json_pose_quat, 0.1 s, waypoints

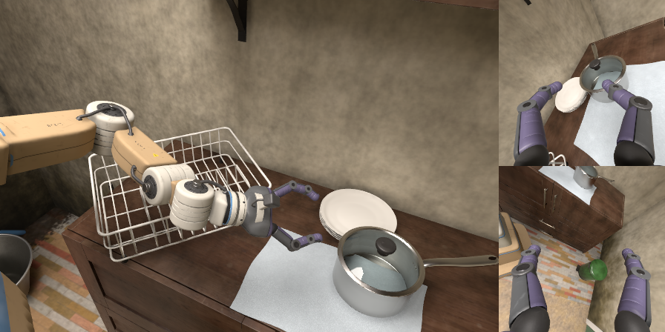R 288 -442 281, 58 55 -60, 81 -44 38, 126, tips 0 -74 146, 0 74 147. L 580 189 220, 95 -13 -29, -27 -83 -49, 63, tips 0 40 146, 0 -40 147. Camera 305 -191 689, 27 74 -62, 94 -33 3
{"right": {"position": [0.288, -0.442, 0.281], "rotation": [0.059, -0.725, -0.524, -0.442], "gripper": 0.126, "thumb": [0.000, -0.074, 0.146], "index": [0.000, 0.074, 0.147]}, "left": {"position": [0.580, 0.189, 0.220], "rotation": [0.119, -0.759, 0.267, -0.582], "gripper": 0.063, "thumb": [0.000, 0.040, 0.146], "index": [0.000, -0.040, 0.147]}}

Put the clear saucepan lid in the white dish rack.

{"right": {"position": [0.287, -0.441, 0.282], "rotation": [0.059, -0.725, -0.525, -0.442]}, "left": {"position": [0.600, 0.176, 0.210], "rotation": [0.099, -0.802, 0.162, -0.566], "gripper": 0.064}}
